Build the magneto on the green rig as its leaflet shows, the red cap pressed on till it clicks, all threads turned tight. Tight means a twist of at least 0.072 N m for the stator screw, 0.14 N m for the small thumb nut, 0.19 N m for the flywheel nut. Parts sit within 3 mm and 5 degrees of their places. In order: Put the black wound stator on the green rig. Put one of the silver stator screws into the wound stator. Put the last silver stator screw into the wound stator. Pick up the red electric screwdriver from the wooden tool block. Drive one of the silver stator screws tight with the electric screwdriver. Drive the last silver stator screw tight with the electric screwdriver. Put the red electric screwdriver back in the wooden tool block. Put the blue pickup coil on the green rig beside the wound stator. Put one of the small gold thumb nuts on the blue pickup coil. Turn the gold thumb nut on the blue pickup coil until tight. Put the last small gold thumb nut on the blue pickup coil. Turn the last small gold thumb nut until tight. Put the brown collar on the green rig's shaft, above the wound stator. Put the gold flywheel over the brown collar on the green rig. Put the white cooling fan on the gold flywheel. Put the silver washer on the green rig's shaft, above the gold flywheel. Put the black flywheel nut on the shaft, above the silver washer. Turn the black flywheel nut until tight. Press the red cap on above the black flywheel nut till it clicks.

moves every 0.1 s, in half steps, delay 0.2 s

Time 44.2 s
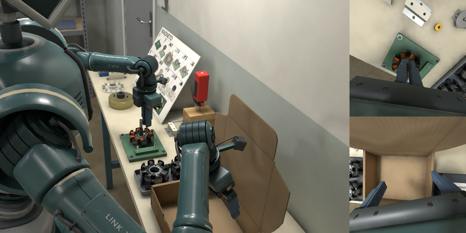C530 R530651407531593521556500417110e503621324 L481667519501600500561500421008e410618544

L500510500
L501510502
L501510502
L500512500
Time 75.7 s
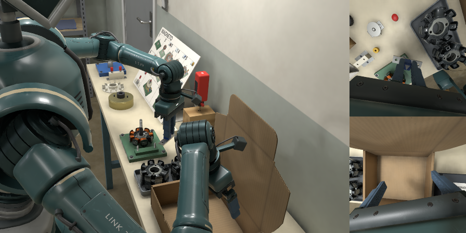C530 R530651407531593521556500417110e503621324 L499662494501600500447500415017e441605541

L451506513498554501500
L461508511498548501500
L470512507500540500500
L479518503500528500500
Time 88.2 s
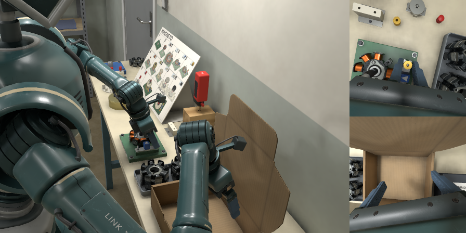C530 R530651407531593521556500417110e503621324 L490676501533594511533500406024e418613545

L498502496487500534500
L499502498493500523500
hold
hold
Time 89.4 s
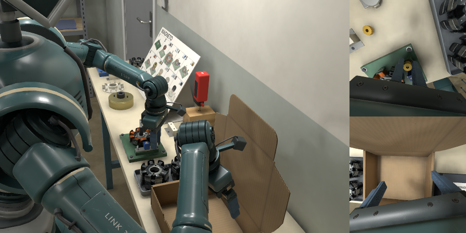C530 R530651407531593521556500417110e503621324 L490677500501600501459501409019e429612543

L504500505499380498500
L502500505499378498500
L497500503500378500493
L495500504500378500500
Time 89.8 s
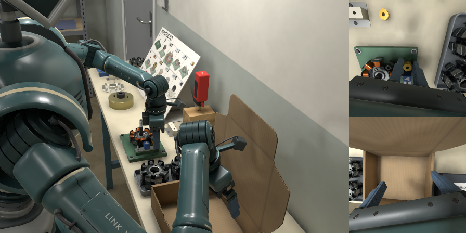C530 R530651407531593521556500417110e503621324 L490676501501600500523500403029e428613543

L496500502499396498488
L498500501500478500500
L502500499500568500500
L504500498501612502500e511484504
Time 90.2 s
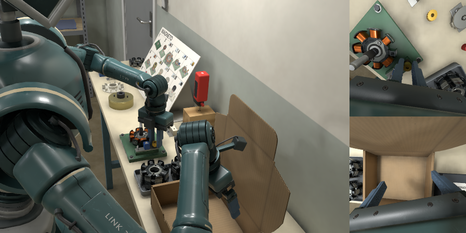C530 R530651407531593521556500417110e503621324 L490676502502600500588499453019e426616542

L503500497503620501500
L501500497502620499500
L500500496500622500500
L498500496501620502500
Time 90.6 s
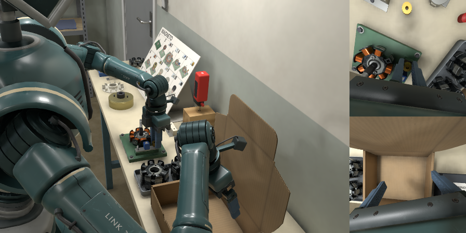C530 R530651407531593521556500417110e503621324 L490676501501600501542500409019e428614543

L498500496501604502510
L499500498500522500500e503492503
L501500502500432500500
L500500504500388500500
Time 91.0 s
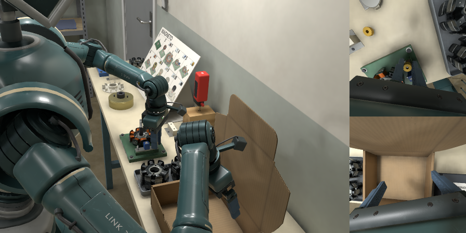C530 R530651407531593521556500417110e503621324 L490677500501600501459501409021e429612543

L500500504499380498500
L498500505499380498492
L498500505500380500500
L497500503498380501500
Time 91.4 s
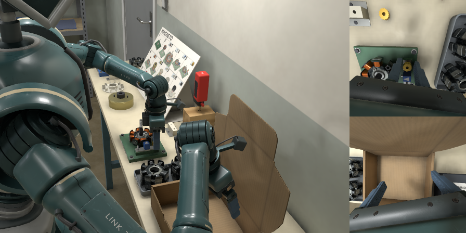C530 R530651407531593521556500417110e503621324 L490676501502600501524500403029e428613543

L497500503499396498493
L498500501500478500500e498496501
L502500499501568502500
L502500499501612502500
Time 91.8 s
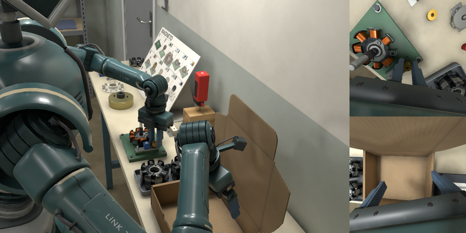C530 R530651407531593521556500417110e503621324 L490676501502600500588499453019e426616543

L503500497502620499500
L501500497502620499500
L500500496500622500500
L500500496501622502500
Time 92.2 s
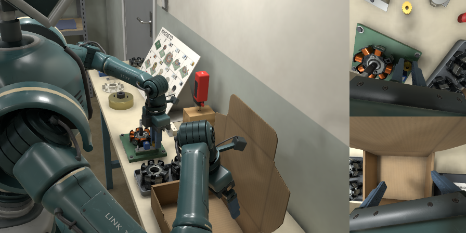C530 R530651407531593521556500417110e503620324 L490677501502600501542500409019e428614543

L498500496501604502510
L500500500500522500500
L501498502499432498500e498500501
L500500504500388500500
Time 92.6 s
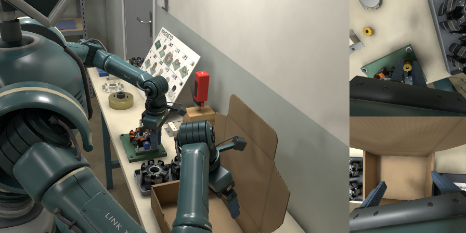C530 R530651407531593521556500417110e503620324 L490677500501600501459501409024e429612543

L500500504500380500500
L500500504499380498492
L498500505499380498500
L495500504500380500500
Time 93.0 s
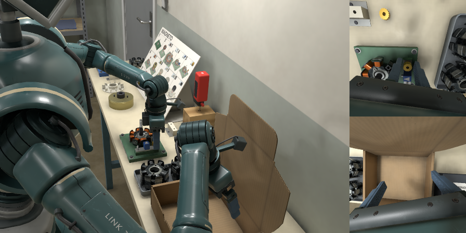C530 R530651407531593521556500417110e503621324 L490676501501600501523500403029e428613543

L497500503500396500493
L500500500500478500500
L503500501500566500500
L502500499501612502500e511478506
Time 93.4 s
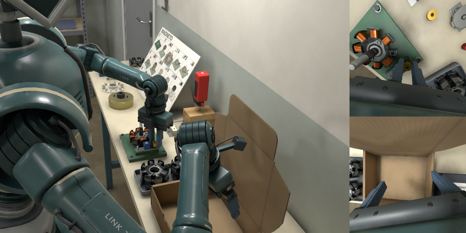C530 R530651407531593521556500417110e503621324 L490676501502600501588499453019e426616542

L503500497503620501500
L501500497500620500500
L500500496500620500500
L498500496501620502500
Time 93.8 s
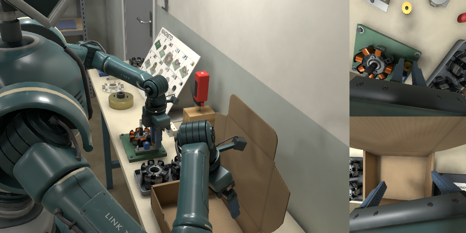C530 R530651407531593521556500417110e503620324 L490676501501600501542500409019e428613543

L498500496501604502510
L499500498500522500500
L501500502499434498500
L500500504500390500500
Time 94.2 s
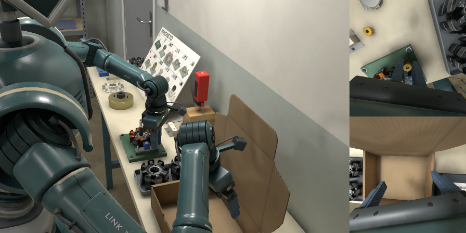C530 R530651407531593521556500417110e503621324 L490676500501600501460501409024e429611544

L501500506500380500500
L500500504500378500492e493510499
L498500505499380498500
L495500504499380498500
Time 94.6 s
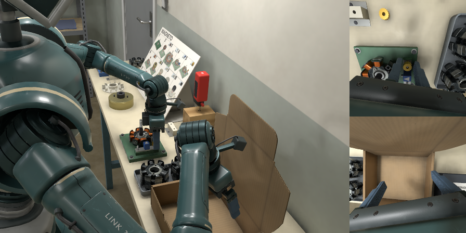C530 R530651407531593521556500417110e503621324 L490676501501600501523500403029e428613543

L496500502500396500494
L498500501501478502500
L503500501501568502500
L502500499500612500500
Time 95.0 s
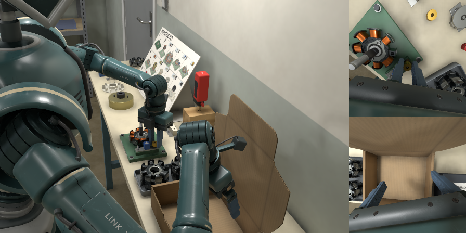C530 R530651407531593521556500417110e503621324 L490676501502600501588499453020e426616542

L504500498500622500500e510478507
L503500497503622501500
L501500497502622499500
L500500496500622500500
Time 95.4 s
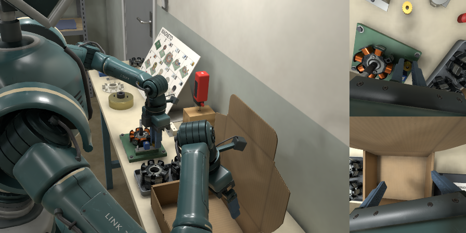C530 R530651407531593521556500417110e503621324 L490676501501600500542500409019e428613543

L500500496500604500510
L500500500500522500500
L499500503500432500500
L500500504500388500500
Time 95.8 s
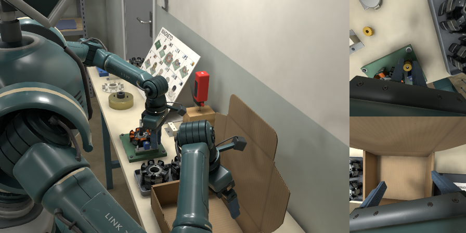C530 R530651407531593521556500417110e503621324 L490676500502600500459501409024e429611544

L500500504500380500500
L500500504499380498492
L497500503499380498500e493508499
L495502504498380501500
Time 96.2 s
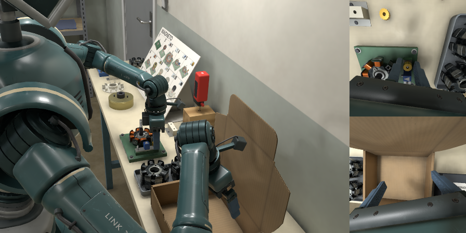C530 R530651407531593521556500417110e503621324 L490676501501600501523500403029e428613543

L497500503498388501500
L497500503500428500500
L498500501
hold
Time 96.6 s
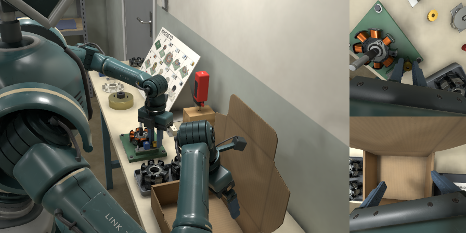C530 R530651407531593521556500417110e503621324 L490676502501600500589499455021e426616543

hold
L502502499500550500493
L505502498501598502500
L502502495501618502500
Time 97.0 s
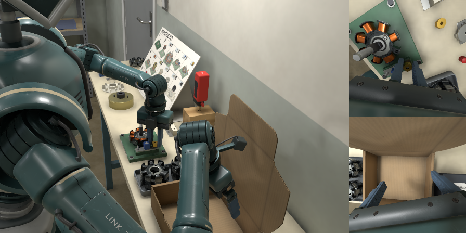C530 R530651407531593521556500417110e503621324 L489676502502600501594499466022e426616543

L502500495501622502500
L500500496500622500500e509480505
L499500494500620500500
L498500495501620502500
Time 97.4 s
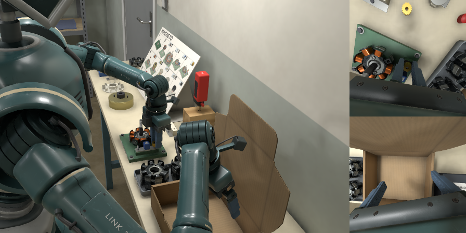C530 R530651407531593521556500417110e503621324 L490676501501600501541500409019e428614543

L498500495501604502510
L499500498500522500500
L502500504500432500500
L501500506500388500500
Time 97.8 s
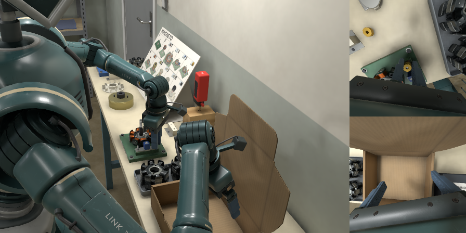C530 R530651407531593521556500417110e503621324 L490677500501600501459501409022e430611543

L500500504499380498500
L498500505499380498492
L498500505500380500500e493508499
L497500503500380500500
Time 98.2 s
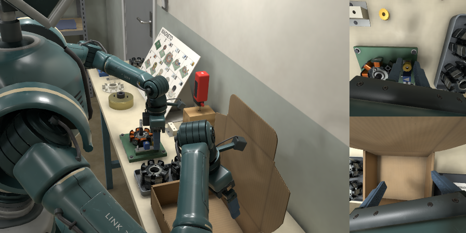C530 R530651407531593521556500417110e503621324 L490677501501600501524500403029e428613543

L499500503500396500494
L498500501500478500500
L501500497500568500500
L503500497500612500500
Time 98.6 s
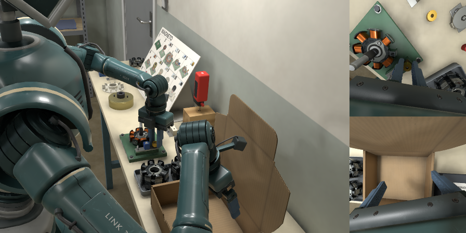C530 R530651407531593521556500417110e503621324 L490676502501600501588499453019e427616542

L502500495501620502500
L502500495501620502500
L500500496500620500500e511482504
L499500494500620500500
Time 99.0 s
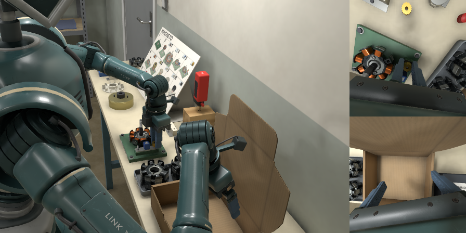C530 R530651407531593521556500417110e503621324 L490676501501600501541500409019e428614543

L498500496500604500510
L499500498500522500500
L502500504500434500500
L500500504500388500500
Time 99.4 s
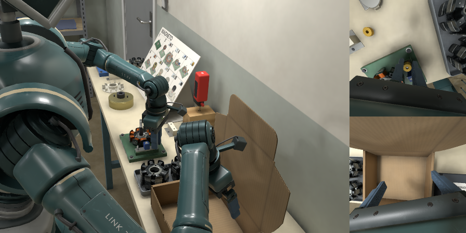C530 R530651407531593521556500417110e503621324 L490677500501600501459501409023e430611544

L500500504500380500500
L500500504500380500492
L498500505500380500500e493506499
L495500504499380498500
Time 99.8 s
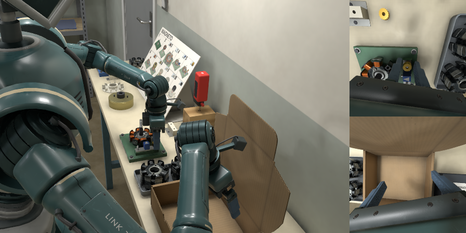C530 R530651407531593521556500417110e503621324 L490676501501600501523500403029e428613543

L497500503499396498494
L498502501500478500500
L502502499501566502500
L503502497501612502500
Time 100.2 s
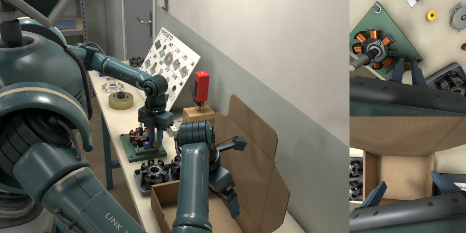C530 R530651407531593521556500417110e503621324 L490676502502600500588499453019e426615543

L503502497500620500500
L502500495500620500500
L500500496500620500500
L500500496500620500500e509482505
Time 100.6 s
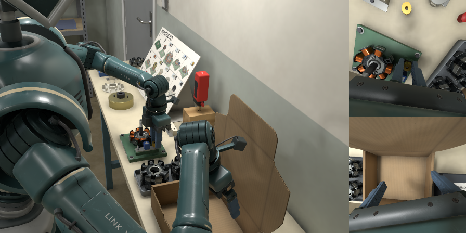C530 R530651407531593521556500417110e503621324 L490676501501600500541500409019e428614543

L500500496500604500510
L499500498500522500500
L501500502500434500500
L500500504500388500500
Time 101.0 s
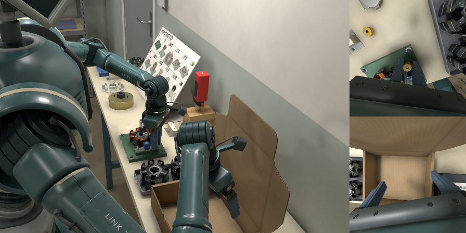C530 R530651407531593521556500417110e503621324 L490677500501600500459501409025e430611544

L501500506500380500500
L500500504500380500492
L498500505500380500500
L497500503500380500500
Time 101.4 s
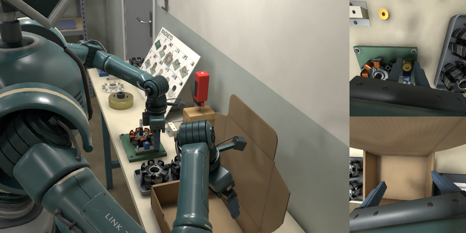C530 R530651407531593521556500417110e503621324 L490676501501600500523500403029e428613543

L497500503500396500494e493506499
L498500501500478500500
L502500499502568499500
L503500497502612499500
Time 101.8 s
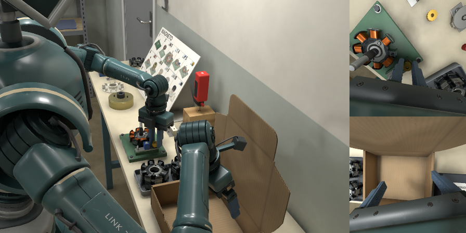C530 R530651407531593521556500417110e503621324 L490676502501600500588499453019e427616542

L503500497500620500500
L502500495501620502500
L500500496501620502500
L499500494500620500500
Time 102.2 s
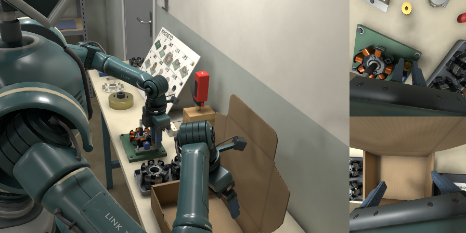C530 R530651407531593521556500417110e503621324 L490676501501600501541500409019e428614543

L498500496500604500510e506484504
L499500498500522500500
L501500502498432501500
L500500504498388501500
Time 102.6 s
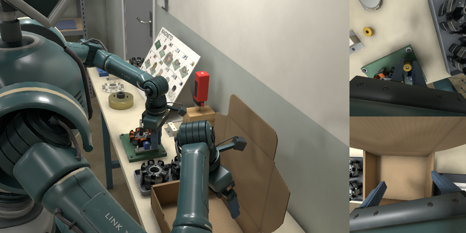C530 R530651407531593521556500417110e503621324 L490677500501600501459501409020e430611543

L500500504500380500500
L500500504502380499492
L498500505500380500500
L497500503499380498500e491506500
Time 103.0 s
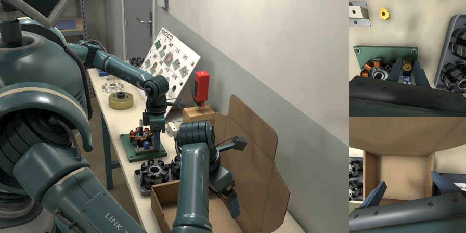C530 R530651407531593521556500417110e503621324 L490676501501600500524500403029e428613543

L497500503500396500494
L498500501500478500500
L502500499500568500500
L503500497500612500500
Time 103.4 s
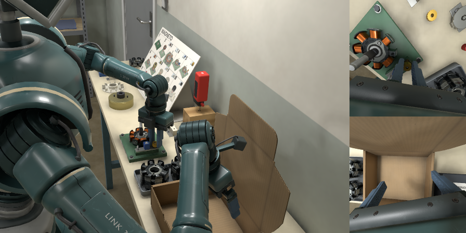C530 R530651407531593521556500417110e503620324 L490676502501600500588499453019e427615543

L503500497500620500500
L502500495500620500500
L500500496500620500500
L500500496500620500500
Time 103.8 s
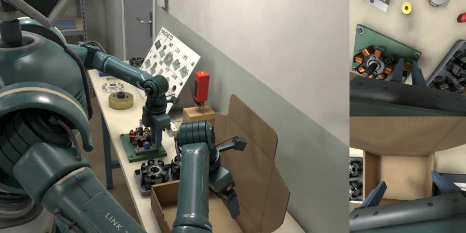C530 R530651407531593521556500417110e503621324 L490676501501600500541500409019e428613543

L498500496502604499510
L499500498502522499500e505492502
L501500502500432500500
L500500504498388501500
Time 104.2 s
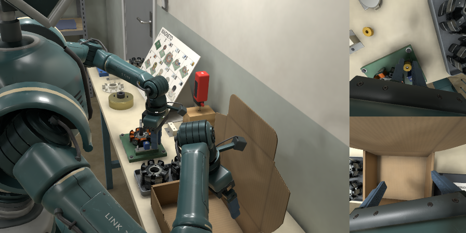C530 R530651407531593521556500417110e503621324 L490677500501600500459501409023e429611543

L501500506500380500500
L498500505500380500492
L497500503500380500500
L497500503500380500500
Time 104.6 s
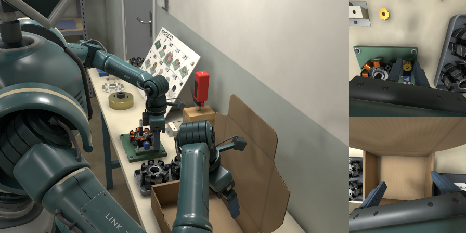C530 R530651407531593521556500417110e503621324 L490676501501600501524500403029e428613543

L497500503500388500500
L496500502500430500500
L500500500500474500500
hold
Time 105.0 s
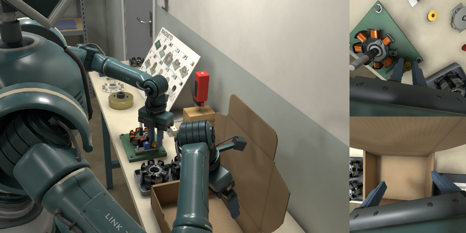C530 R530651407531593521556500417110e503621324 L490676502501600500589499455021e426616542

hold
L502500499500550500494e504486505
L503500497501600497500
L503500497502618499500
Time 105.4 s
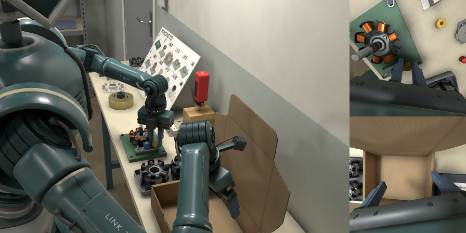C530 R530651407531593521556500417110e503621324 L490676502501600500594499466021e426616542

L503500497500620500500
L502500495501622502500
L500500496500620500500
L500500496500620500500
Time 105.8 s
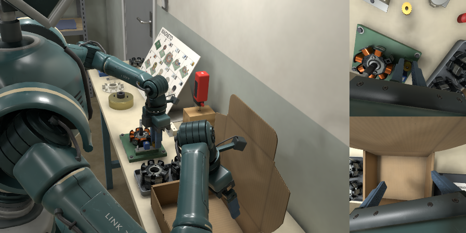C530 R530651407531593521556500417110e503621324 L490676501502600501541500409019e428613543

L498500496500604500510
L499500498500522500500
L501500502500432500500e500500500
L500500504500388500500
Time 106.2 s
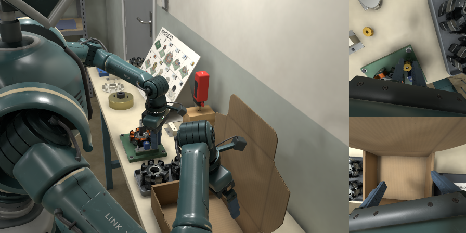C530 R530651407531593521556500417110e503621324 L490677500502600500459501409019e429611544

L500500504500380500503
L498500505500380500500
L498500505499380498500
L497500503499380498500
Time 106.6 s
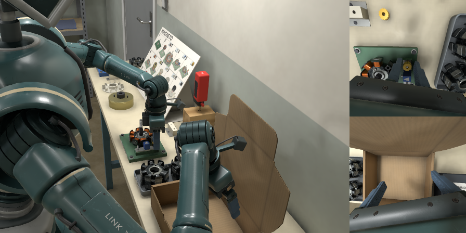C530 R530651407531593521556500417110e503621324 L490677501501600501523500403028e428613543

L496500502500396500493
L500500500500478500500
L502500499500568500500
L503500497500612500500
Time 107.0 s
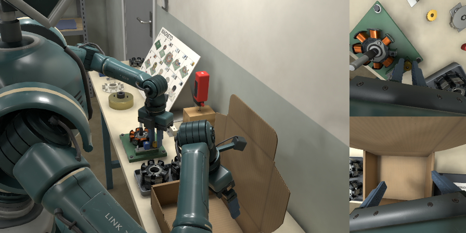C530 R530651407531593521556500417110e503621324 L490676502502600501588499453019e426616543

L503500497501620502500e511482504
L502500495501620502500
L500500496502620499500
L500500496500620500500
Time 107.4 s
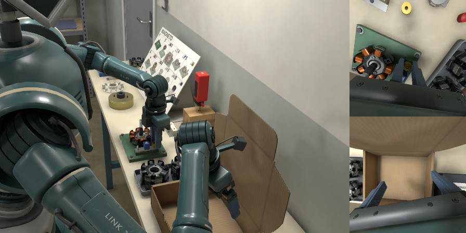C530 R530651407531593521556500417110e503620324 L490677501502600500541500409019e428613543

L500500496500604500510
L499500498500522500500
L499500503500432500500
L500500504500388500500
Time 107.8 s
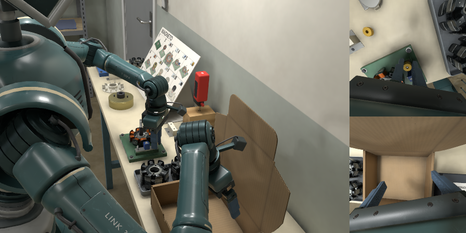C530 R530651407531593521556500417110e502620324 L490676500502600500459501409024e429611544

L501500506500380500500e496506500
L500500504500380500492
L498500505499380498500
L497500503499380498500
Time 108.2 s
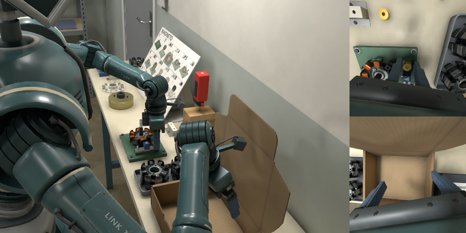C530 R530651407531593521556500417110e503620324 L490677501502600501523500403029e428613543

L495500504498396501494
L500500500498478501500
L502500499500568500500
L503500497502612499500
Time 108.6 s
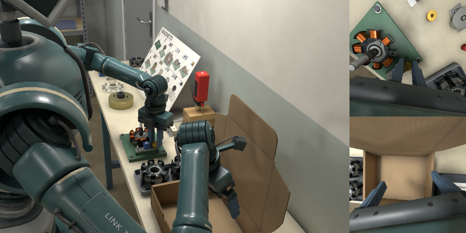C530 R530651407531593521556500417110e503621324 L490676502502600500588499453020e426615543

L503500497503620501500
L502500495503620501500e512484503
L500500496500620500500
L499500494500620500500
